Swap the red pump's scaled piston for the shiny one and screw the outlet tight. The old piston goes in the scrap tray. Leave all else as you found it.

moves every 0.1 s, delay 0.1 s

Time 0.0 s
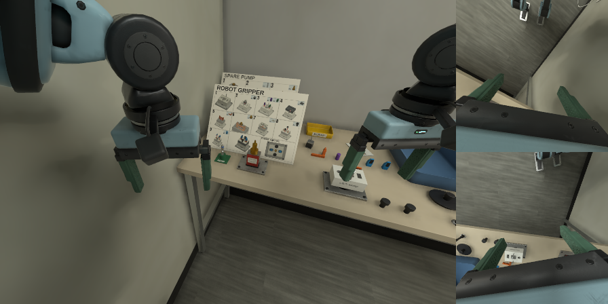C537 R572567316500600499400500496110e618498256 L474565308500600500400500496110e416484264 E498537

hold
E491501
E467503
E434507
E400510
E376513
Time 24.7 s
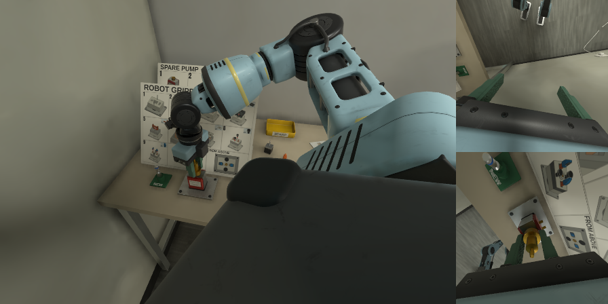C542 R475614350501600500544500590032e544526356 L419563256500600500444500417110e420482183 E444542

R501500501500522500500
R500500500500537500500
R499500500500549500500
R500500500500554500500e501500500
R500500500500555500500
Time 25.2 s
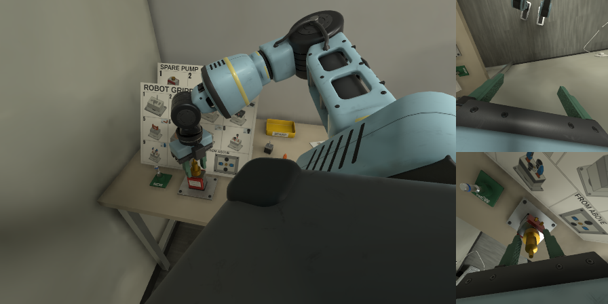C542 R475614350501600500583500556045e543525355 L419563256500600500444500417110e420482183 E444542

R500501500500555500500
R499500500500556500500
R500500499500556500500
R500500500500555500500
R500500500500555500500e498497499
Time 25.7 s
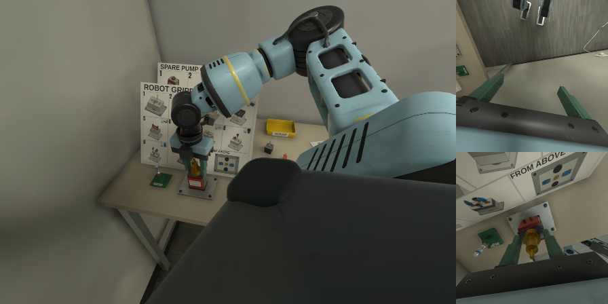C542 R475614350500600500590500456045e543523355 L419563256500600500444500417110e421482183 E444542

R500500500500555500500
R500500500500555500500
R500500500500555500500
R500500500500556500500e497497499
R500500500500556500500
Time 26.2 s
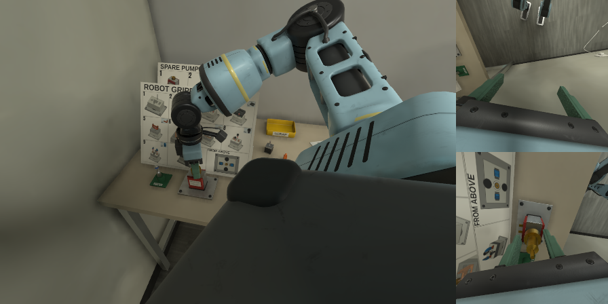C542 R475613350500600500508500400045e542520354 L420563256500600500444500417110e421482183 E444542

R500501500500555500500
R500500500500555500500
R500499500500555500500
R500500500500555501500
R500500500500556501500e497496498
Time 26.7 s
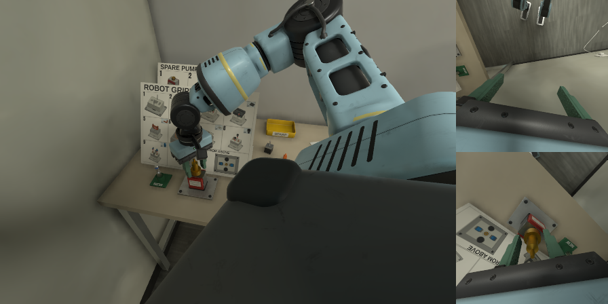C542 R475614350501600500418501443045e540518353 L419563256500600500444500417110e420482183 E444542

R500500500500555500500
R499500500500555500500
R500500500500555500500
R500500500500555500500
R500500500500552501500
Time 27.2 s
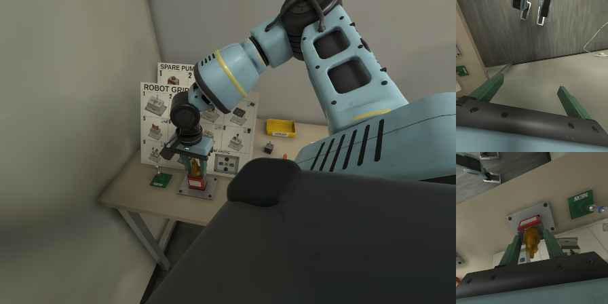C542 R475614350501600500409501542045e537514351 L419563256500600500444500417110e421482183 E444542

R500500500500532501500
R500500499500511500500
hold
hold
R501500500500497500481
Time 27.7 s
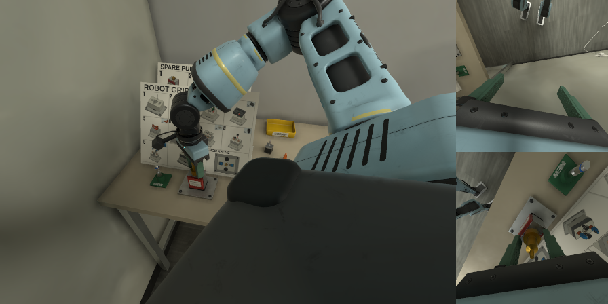C542 R475614350500600500441500581045e536511350 L419563256500600500444500417110e421482183 E444542

R501500500500491500500
R500500500500474500500
R500500500500457500500
R500500500500450500500
R500500500500448500500
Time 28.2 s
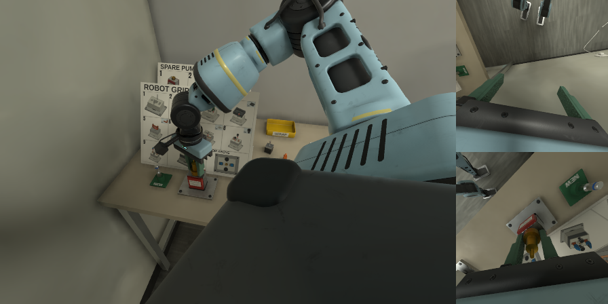C542 R475614350500600500415500553032e537513351 L419563256500600500444500417110e421482183 E444542

R500500500500447500500
R500500500500447499500
R500500500500448499500
R501500500500448500500
R501500500500448500500
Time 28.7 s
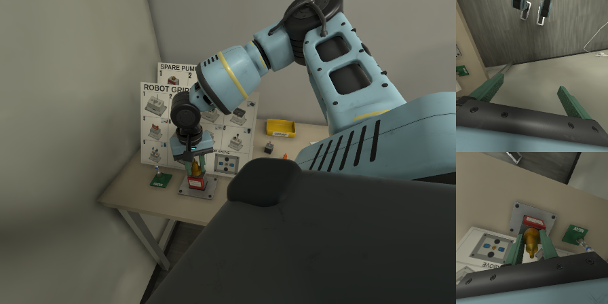C542 R475613350500600500409500459032e540517353 L419563256500600500444500417110e421482183 E444542

R501500500500448499500
R501500500500448500500
R501500500500448500500
R501500500500447499500
R501500500501447499500
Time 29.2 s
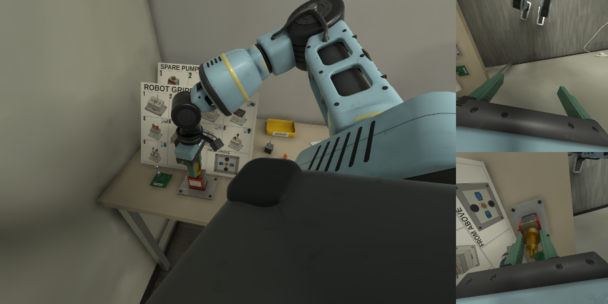C542 R475613350500600499484499401032e542520354 L419563256500600500444500417110e421482183 E444542

R501500501501448500500
R501499501500448500500
R501499501500448500500
R501499501500448500500e504507502
R501499501501447500500
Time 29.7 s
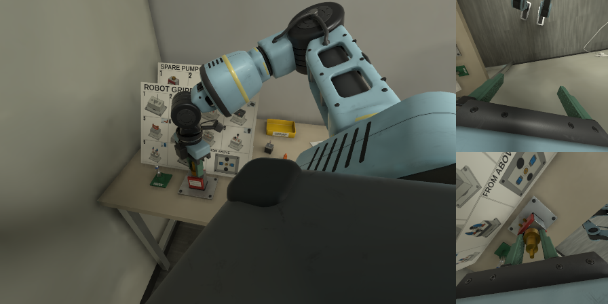C542 R475613350500600499573499432032e543522355 L419563256500600500444500417110e421482183 E444542

R501499501501448500500
R501499501501448500500
R501499501500448500500
R501499501500447500500
R501499501500448500500
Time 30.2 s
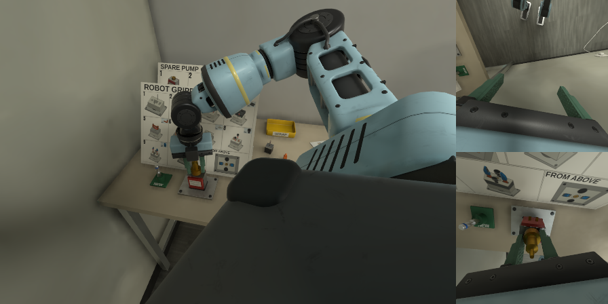C542 R475613350501600499597500524032e544525355 L419563256500600500444500417110e421482183 E444542

R500499501501448500500
R500499501501451500500
R500499501500469500500
hold
hold
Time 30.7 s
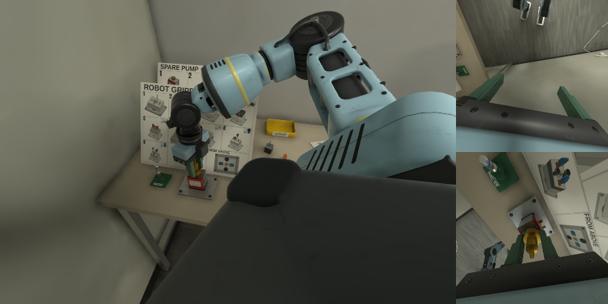C542 R475613350501600500546500589032e544525355 L419563256500600500444500417110e421482183 E444542

hold
R500499501500510500514e503503501
R500499501500521500500
R500500500500536500500
R500500500500549500500
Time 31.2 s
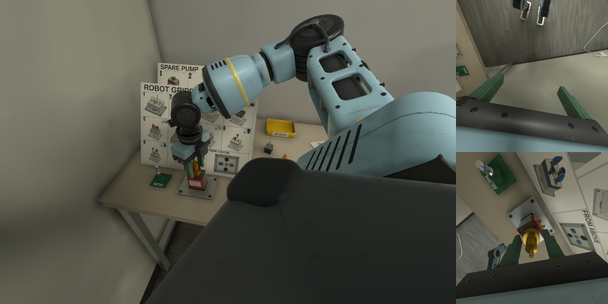C542 R475613350501600500557500582046e544526356 L419563256500600500444500417110e420482183 E444542

R500500500500554500500
R500500500500555500500
R500500500500556500500
R500500499500556500500e498497499
R500500499500555500500
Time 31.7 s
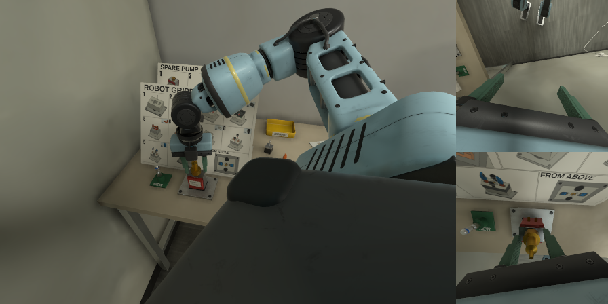C542 R475613350500600500600500497046e543524355 L419563256500600500444500417110e420482183 E444542

R500500500500555500500
R500499500500555500500e498497499
R500500500500555500500
R500500500500555500500
R500500500500555500500
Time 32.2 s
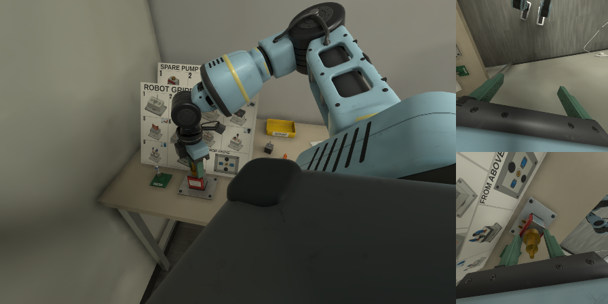C542 R475613350500600500548500412046e543522354 L419563256500600500444500417110e420482183 E444542

R500500500500555500500e498497499
R500500500500556500500
R500501500499556500500
R500500500500555500500
R500500500500555500500
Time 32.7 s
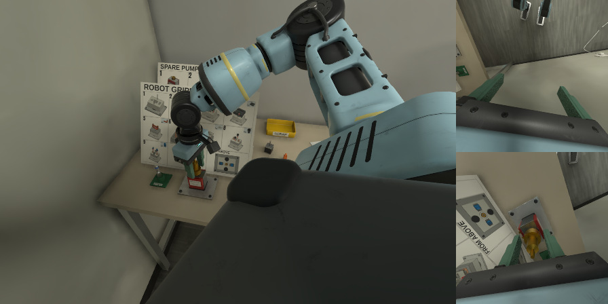C542 R475613350501600500448500415046e541519353 L420563256500600500444500417110e421482183 E444542

R500500500500555500500
R500500500500555500500e498497499
R500500500500555500500
R500500500500555501500
R500500500500555500500
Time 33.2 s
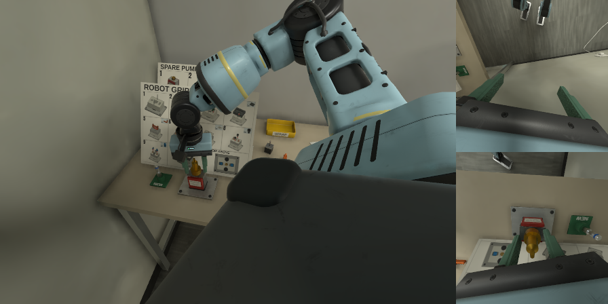C542 R475613350501600500400501502046e539516352 L419563256500600500444500417110e420482183 E444542

R500500500500556500500
R499500500500552500500
R500500500500532500500
hold
hold
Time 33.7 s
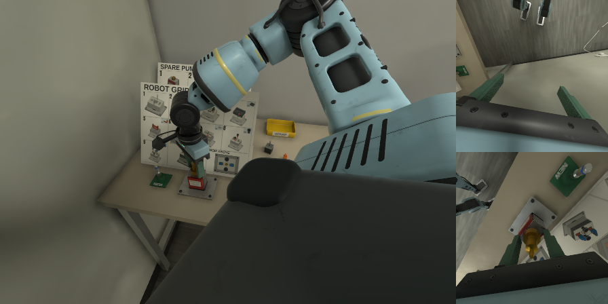C542 R475613350501600500440501580046e536512351 L419563256500600500444500417110e421482183 E444542

hold
R500500500500497500481
R500500500500491500500
R500500500500474500500
R500500500500456500500
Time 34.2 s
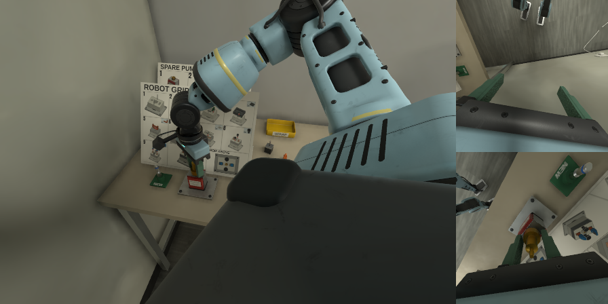C542 R475613350501600500436501577031e537513351 L419563256500600500444500417110e420482183 E444542

R500500500500447500500
R500500500500446500500
R500500499500446500500
R500500499500446500500
R500500499500446500500
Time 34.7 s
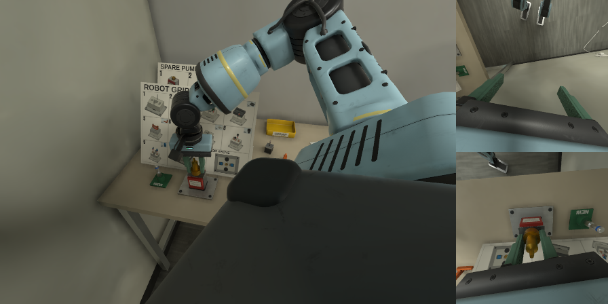C542 R475613350501600500400500494031e539517352 L419563256500600500444500417110e421482183 E444542

R501500499500446500500
R501500500500446500500
R501500500500446500500
R501500500500446500500
R501500500500446500500
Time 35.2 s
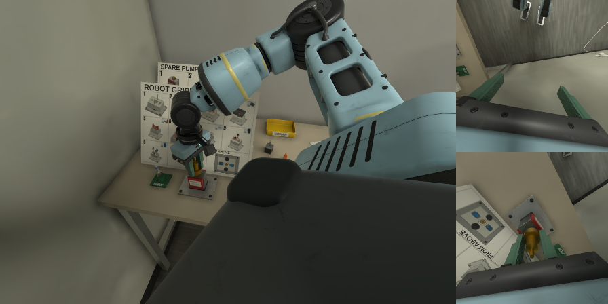C542 R475613350500600500453500412031e541520354 L419563256500600500444500417110e421482183 E444542

R502500500500446500500
R502500500500446500500
R502500501501446499500
R502500501501446499500
R501500501500446500500
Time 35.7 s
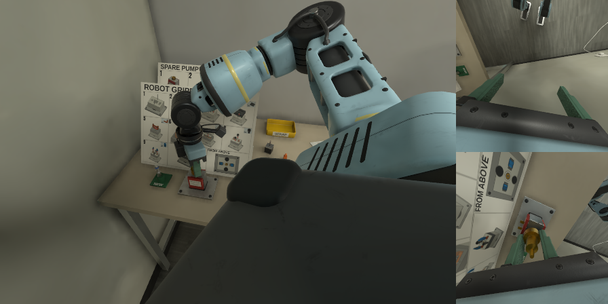C542 R475613350500600499550499414031e543522354 L419563256500600500444500417110e421482183 E444542

R501499501500446500500e504507502
R501499502501446500500
R501499502501446500500
R501498502501446500500
R501498502501446500500
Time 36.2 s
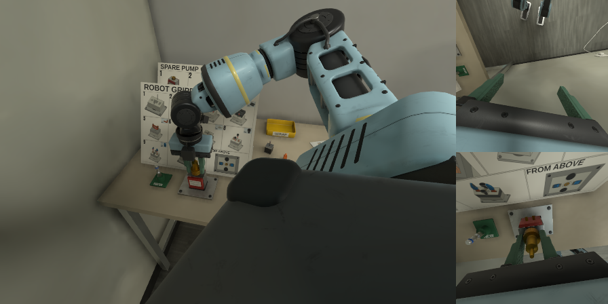C542 R475613350500600499600499498031e544524355 L419563256500600500444500417110e421482183 E444542

R500498502501446500500
R500498502500446500500
R500497502500446500500
R500498501501450501500
R500499501501469501500
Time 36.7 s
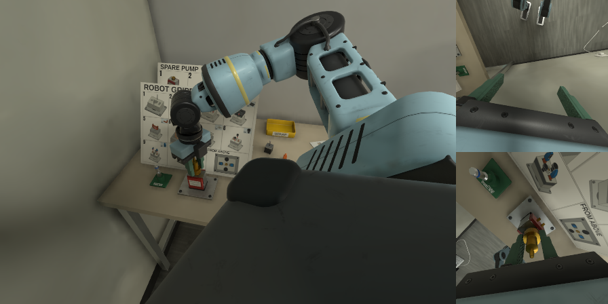C542 R475612350501600499554500584031e544525355 L419563256500600500444500417110e420482183 E444542

R500499500500489500500
hold
hold
R500493500500504500500e503500500
R500484500500508500500e505497499
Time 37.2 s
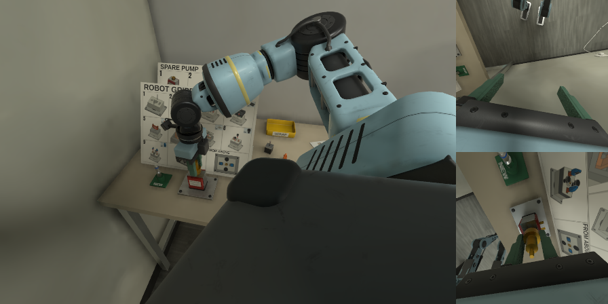C542 R475612350501600500529500596031e545525355 L419563256500600500444500417110e421482183 E444542

R501475500500513500500e508493498
R503470498500517500500e510491497
R511477494500519500500
R521489490500519500500
R528497487500518500500
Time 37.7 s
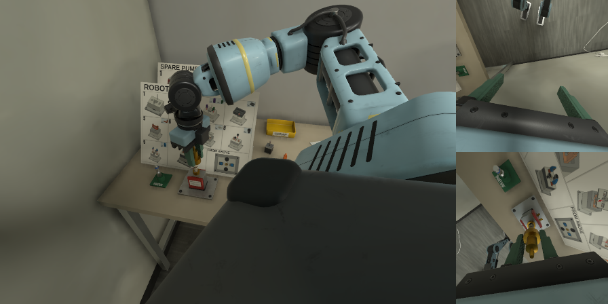C542 R477600349500600500552500585031e550522354 L420563255500600500444500417110e421482183 E444542

R532502485499518499500
R532505485499519499500
R529507487500519500500
R524512488500518500500
R520517491500518500500
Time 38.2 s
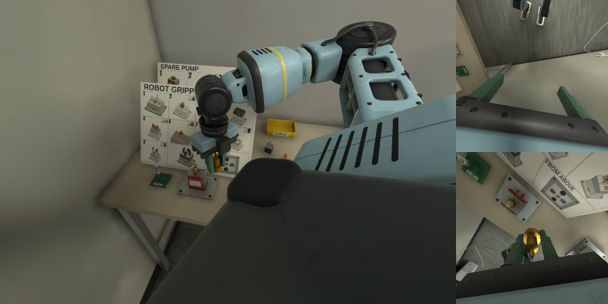C542 R493601341500600500579500562031e567529353 L420563255500600500444500417110e421482183 E444542

R514522493500519499500
R509527495500519499500
R504532498500518500500
R501534500500518501500e493508504
R500533500500515500500
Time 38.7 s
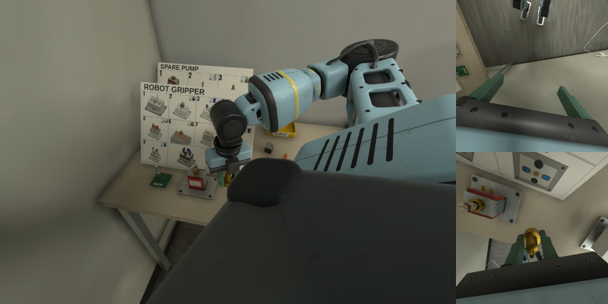C542 R500615338501600500595500531031e571535352 L420563255500600500444500417110e421482183 E444542

R500530500500510500500
R500524500500505501500
R500517500500502501500
R500509500
hold
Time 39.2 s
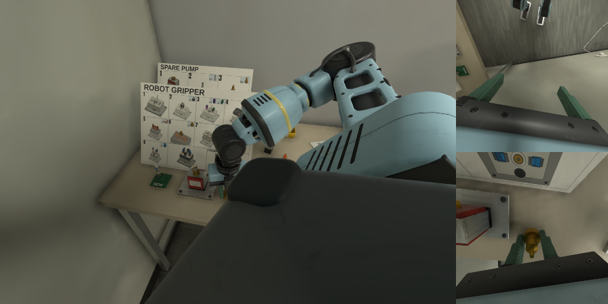C542 R500630338500600500599500514031e565538355 L419563256500600500444500417110e420482183 E444542

hold
hold
R500501500
R500503500
R500505500
R500505500
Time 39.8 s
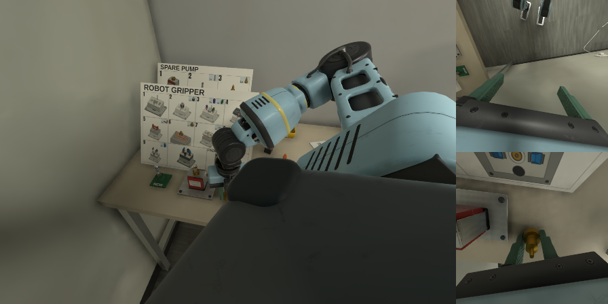C542 R500632338500600500599500514031e564538355 L419563256500600500444500417110e420482183 E444542

R500505500
R500505500
R500500500
hold
hold
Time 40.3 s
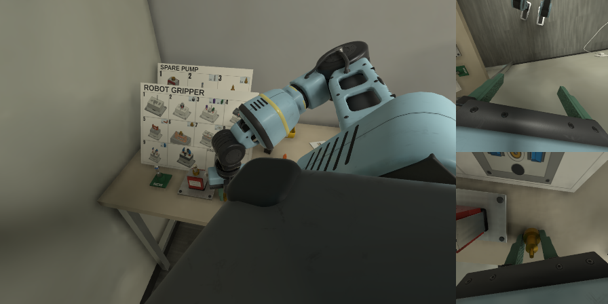C542 R500633338500600500599500514031e563538355 L419563256500600500444500417110e420482183 E444542

hold
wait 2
R500500499500500500514
hold
R500500500
hold
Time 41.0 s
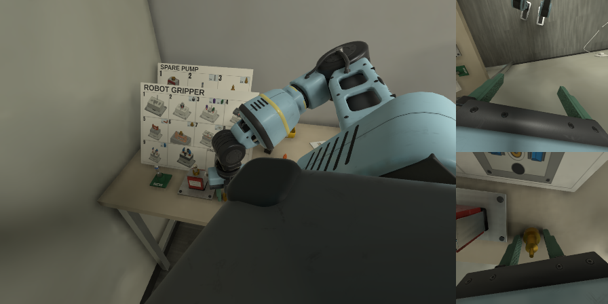C542 R500633338500600500599500514045e563538355 L419563256500600500444500417110e420482183 E444542

hold
hold
R500494500500502500500
R500486500500504500500
R500474500500508500500
R500463500500512500500
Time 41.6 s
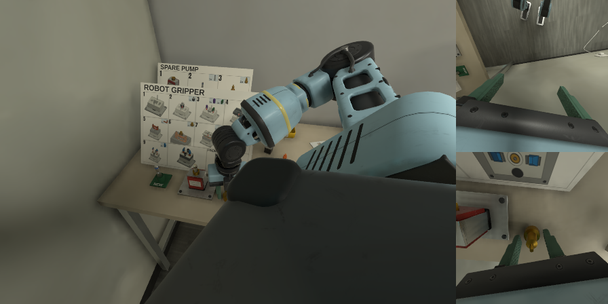C542 R500628338500600500600500510045e565537355 L419563256500600500444500417110e420482183 E444542

R500455500500514499500
R498453501499516499483
R491459504499517500500
R481468508500517500500e485483502
R469481514500517499500e468477506
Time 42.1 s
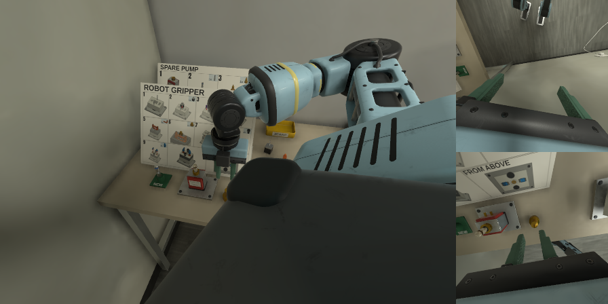C542 R497606339499600499598500481028e572535352 L419563256500600500444500417110e420482183 E444542

R461491518500516499500
R459498519500515500500
R462501517500513500500
R472500512500509501500
R483500507500506501500
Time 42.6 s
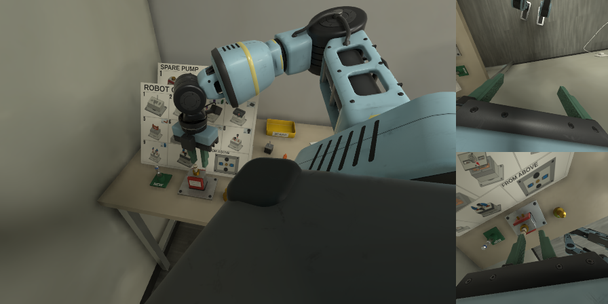C542 R477602348501600499589499455028e551523354 L419563256500600500444500417110e420482183 E444542

R493500504
hold
hold
hold
R500505500
R500510500
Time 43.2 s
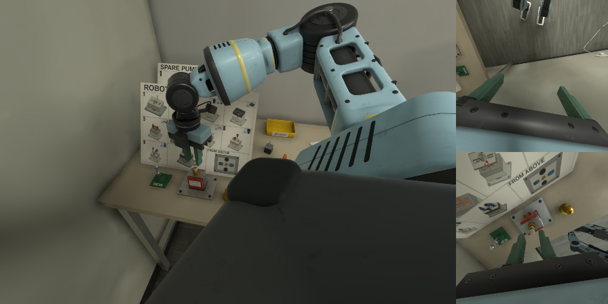C542 R474602350500600499587500451028e547522354 L419563256500600500444500417110e420482183 E444542

R501515500
R500518500
R500516500
R500512500
R500506500
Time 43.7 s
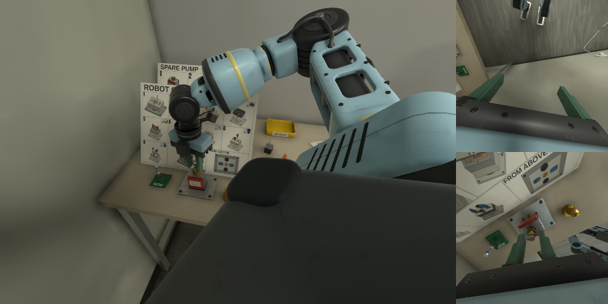C542 R474610349500600499588499452028e545524355 L419563256500600500444500417110e420482183 E444542

hold
hold
R500500500500500500480
hold
hold
hold
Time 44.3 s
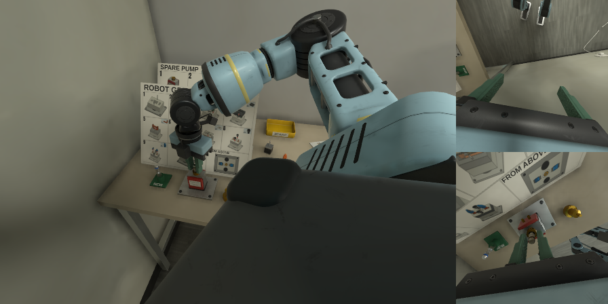C542 R474611350500600499588500452014e544525355 L419563256500600500444500417110e420482183 E444542

hold
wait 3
R500493500
R500485500
R500475500
R501468500
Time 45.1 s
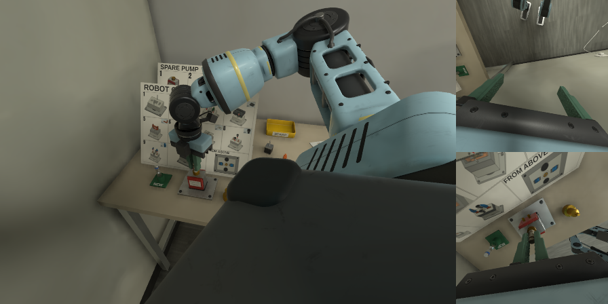C542 R474608349500600499587500452011e545524355 L419563256500600500444500417110e420482183 E444542

R506467500500501499500
R513472500500503499500
R528484502500507500500e533507498
R542494503500511500500e548521498
R551498503500513500500e555533495
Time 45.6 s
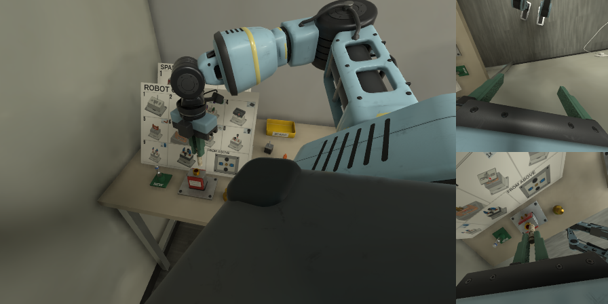C542 R481594350500600499585500447011e556521353 L419563256500600500444500417110e421482183 E444542

R553498502500513499500e557543491
R553499502500513499500
R553500504500514499500
R553500507500514499500
R552499511500514499500
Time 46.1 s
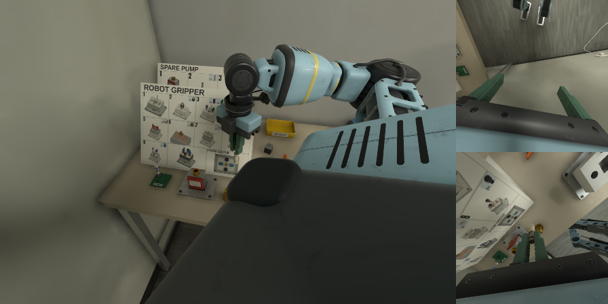C542 R509593351500600499569500428011e585547347 L419563256500600500444500417110e420482183 E444542

R551499515500513499500e527542471
R550500519500514499500e528520471
R548501524500514499500e526506474
R546500529500514499500e523497478
R543500534501514499500e518488484
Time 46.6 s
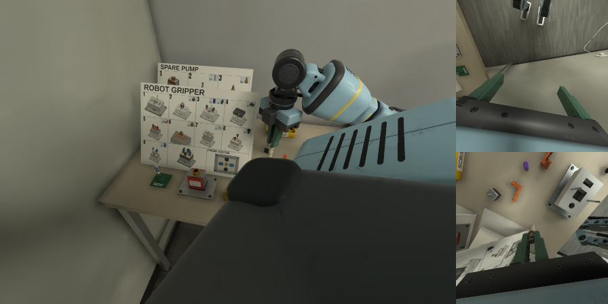C542 R536593360499600499548499412011e601567331 L419563256500600500444500417110e420482183 E444542

R538501538501514499500e515482489
R532501542501514500500e508478497
R527501547501515500500e500479506
R520502551501515499500
R513503553501514499500
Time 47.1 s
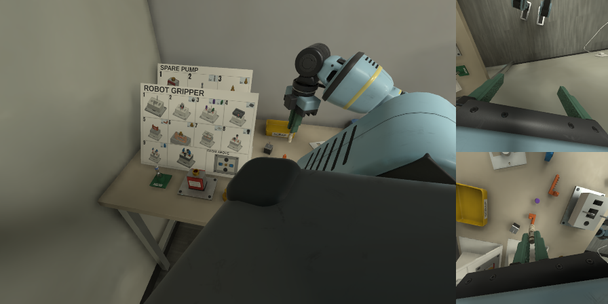C542 R556593380500600499523499403011e607559327 L419563256500600500444500417110e420482183 E444542

R508502555501513500500
R505503555501513500500
R504503554501513500500
R504504552501513499500
R503509547501513499500
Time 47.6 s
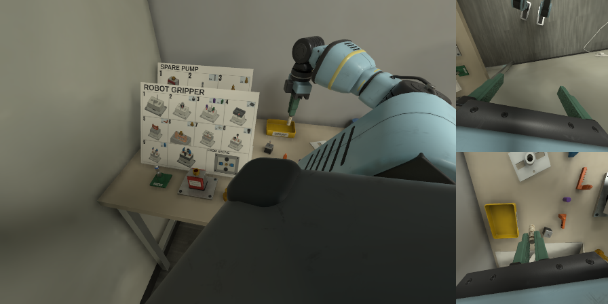C542 R562595408500600498497498400011e594550341 L419563256500600500444500417110e420482183 E444542

R502515542501512499500
R502523532502508499500
R501531521502504500500
R501531511
R500523505e489500505
